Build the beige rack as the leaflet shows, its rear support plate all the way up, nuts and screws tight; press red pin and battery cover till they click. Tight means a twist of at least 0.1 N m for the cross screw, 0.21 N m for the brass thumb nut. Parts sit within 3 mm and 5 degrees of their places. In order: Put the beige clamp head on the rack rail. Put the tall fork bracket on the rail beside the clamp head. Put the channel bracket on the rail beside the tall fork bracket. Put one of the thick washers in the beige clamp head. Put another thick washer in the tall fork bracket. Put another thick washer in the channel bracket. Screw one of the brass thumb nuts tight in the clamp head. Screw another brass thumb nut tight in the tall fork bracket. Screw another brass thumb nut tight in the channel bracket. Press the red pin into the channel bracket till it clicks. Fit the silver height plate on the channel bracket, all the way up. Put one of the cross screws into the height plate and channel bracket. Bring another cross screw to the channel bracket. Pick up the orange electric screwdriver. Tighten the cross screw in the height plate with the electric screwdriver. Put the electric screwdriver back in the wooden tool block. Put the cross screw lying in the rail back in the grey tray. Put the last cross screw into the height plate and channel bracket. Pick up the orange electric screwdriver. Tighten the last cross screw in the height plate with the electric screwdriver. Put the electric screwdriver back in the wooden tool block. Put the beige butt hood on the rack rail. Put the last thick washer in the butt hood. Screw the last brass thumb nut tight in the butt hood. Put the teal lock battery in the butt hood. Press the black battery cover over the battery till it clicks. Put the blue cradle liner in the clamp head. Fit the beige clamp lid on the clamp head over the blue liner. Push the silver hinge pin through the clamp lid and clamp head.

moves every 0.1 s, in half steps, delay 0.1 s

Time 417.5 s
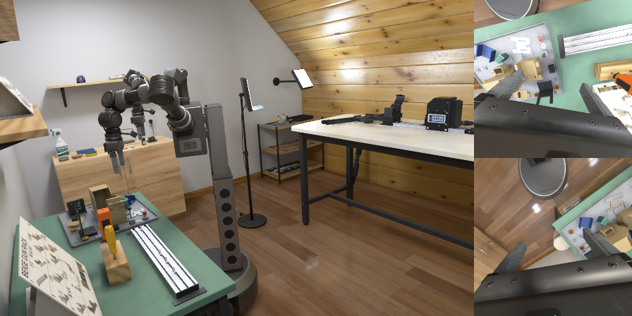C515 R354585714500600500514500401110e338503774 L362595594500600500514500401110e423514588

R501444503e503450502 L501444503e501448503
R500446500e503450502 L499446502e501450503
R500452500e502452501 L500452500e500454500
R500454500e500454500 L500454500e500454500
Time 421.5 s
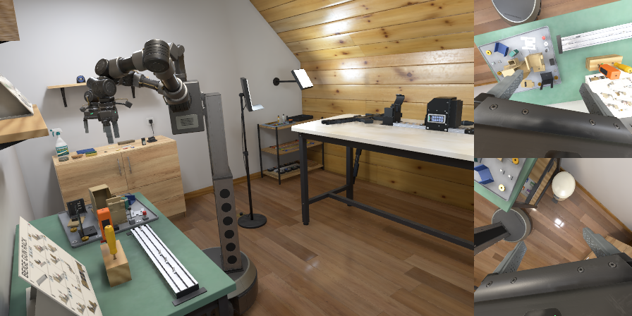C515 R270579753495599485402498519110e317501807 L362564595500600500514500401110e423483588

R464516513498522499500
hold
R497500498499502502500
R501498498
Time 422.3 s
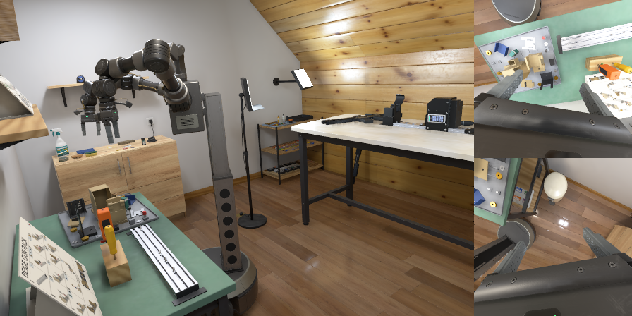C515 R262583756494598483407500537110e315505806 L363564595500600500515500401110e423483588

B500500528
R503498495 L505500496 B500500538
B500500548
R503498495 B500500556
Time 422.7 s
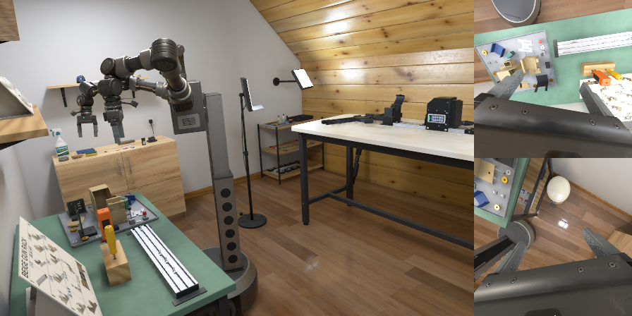C515 R260583748495598483405500532110e310505797 L370564591500600500520500402110e433483588

L503500499 B500500564
R501500498 B500500570
B500500576
B500500582
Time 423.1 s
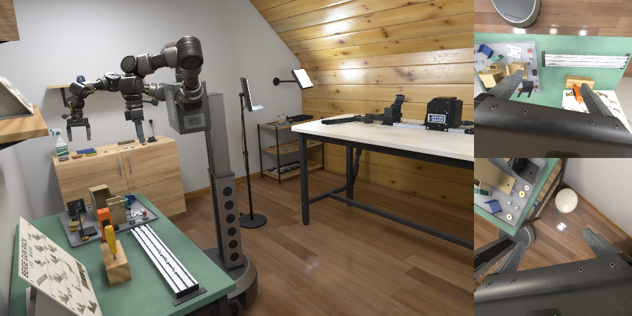C515 R261583714498598482401500513110e301505775 L399564582500600500538500407110e459483591

L503500499 B500500584
B500500585
B500500585
B500500584
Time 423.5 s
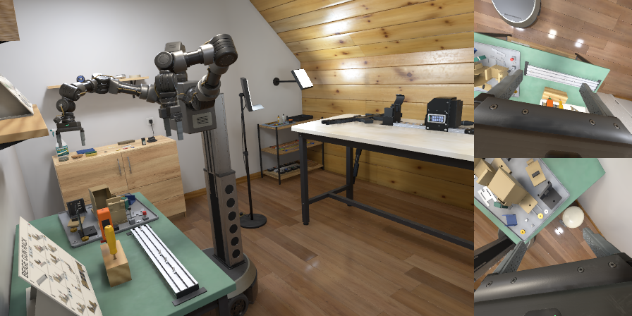C515 R271583674502598483401500490110e295505743 L436564578500600500559500419110e492483601

R499500502 B500500582
B500500578
B500500572
B500500565
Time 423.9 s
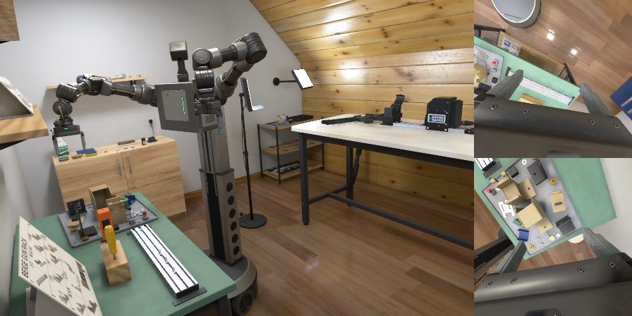C515 R289583639506598483406500467110e297506711 L471564584500600500576500435110e521483619

B500500557
B500500548
R495500504 L496498502 B500500539
B500500529
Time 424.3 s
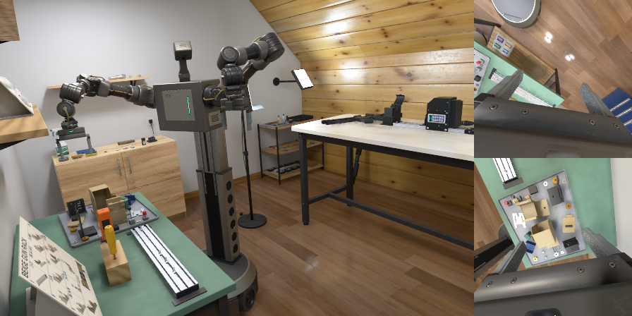C515 R307583616509598485413500452110e303506689 L497564593500600500586500448110e540483636

L496500500 B500500518
B500500508
R496500502 L496498500
L496498500
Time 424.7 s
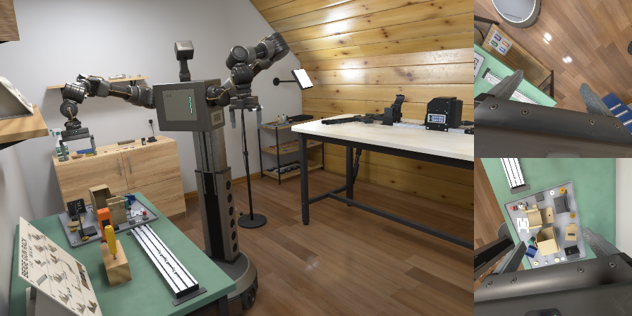C515 R314583610509598485416500446110e306505682 L505564597500600500589500454110e545483642

hold
hold
hold
hold
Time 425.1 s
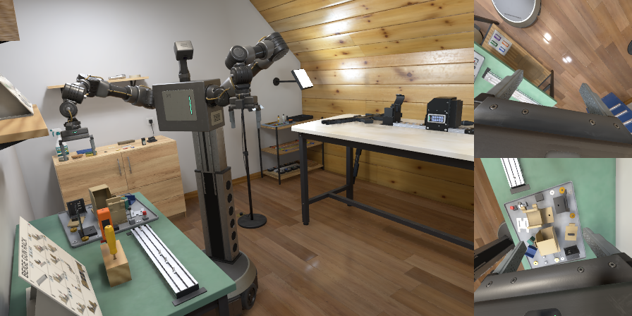C515 R314583610510598485416500446110e305505682 L504564597500600500589500454110e545483642

R501500498
hold
hold
hold
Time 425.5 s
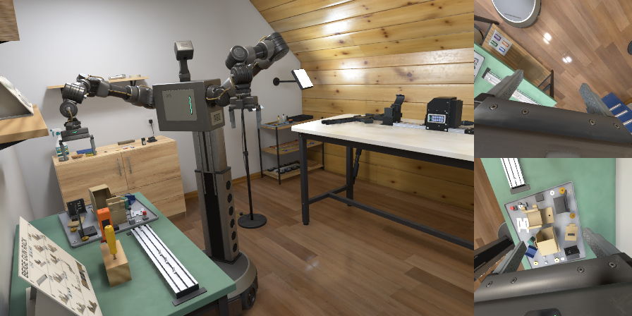C515 R314583610510598485416500446110e305505682 L504564597500600500589500454110e545483642

hold
R506510501503510499494
R512520503504520500500
R520538505507536497500
R526550507509548496500
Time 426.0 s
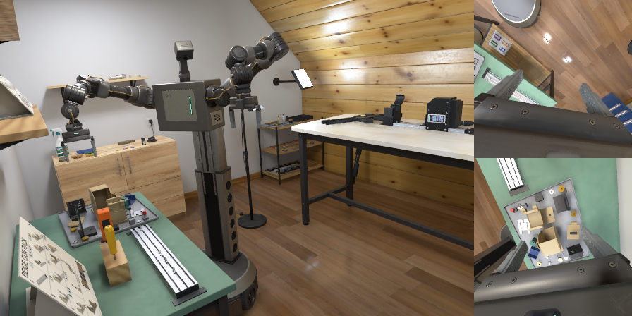C515 R316586610509599486411501454104e306507681 L504564597500600500589500454110e545483642

R534564509510562495500
R539572509511570497500
R541578509511574497500e511548478
R543582510511576497500e517546475
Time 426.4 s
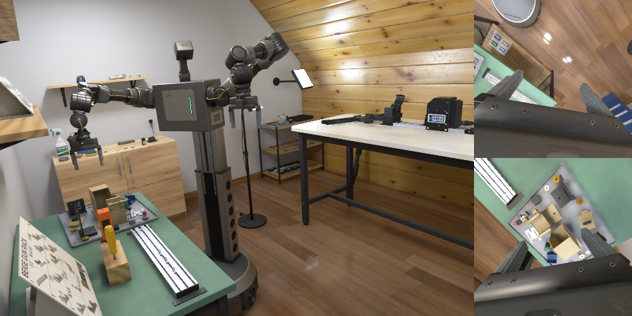C515 R322598611506599490400506494104e306515678 L504564597500600500589500454110e545483642

R543582510511576497500
R543582510510576499500
R540582511509576501500e524556475
R540584511509576501500e532554475
